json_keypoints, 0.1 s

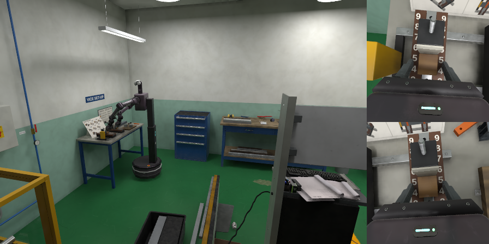R 482 88 97, 47 -8 -88, -17 -98 0, 75. L 527 344 98, 47 -8 -88, -18 -98 -1, 75. Base. Camera -912 3293 1052, 7 -97 -25, -100 -8 0
{"right": {"points": [426.2, 97.1, 202.8, 490.5, 134.5, 97.3, 473.9, 40.9, 96.8]}, "left": {"points": [471.4, 353.4, 203.3, 519.1, 297.5, 97.2, 535.7, 391.1, 98.0]}, "base": [0.0, 0.0, 0.000]}

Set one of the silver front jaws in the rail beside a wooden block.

{"right": {"points": [425.8, 95.2, 224.7, 490.1, 132.6, 119.2, 473.5, 39.0, 118.7]}, "left": {"points": [470.0, 349.3, 228.0, 517.7, 293.4, 121.9, 534.4, 387.0, 122.7]}}
